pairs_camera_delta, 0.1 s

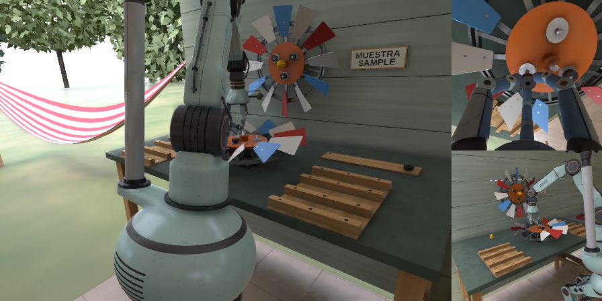R 56 -108 1156, 6 95 31, -62 28 -73, 21, tips 0 -17 145, 17 10 147, -16 10 145. Base. Camera 390, -6 -95 -31

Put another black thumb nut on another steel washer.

position x=+1 y=+12 z=+4 grip=-1 thumb thumb_x=+1 thumb_y=+26 thumb_z=-16 index index_x=-39 index_y=-21 index_z=-34 middle middle_x=+36 middle_y=-17 middle_z=-29 | base forward=+0 left=+0 turn_left=+0.0
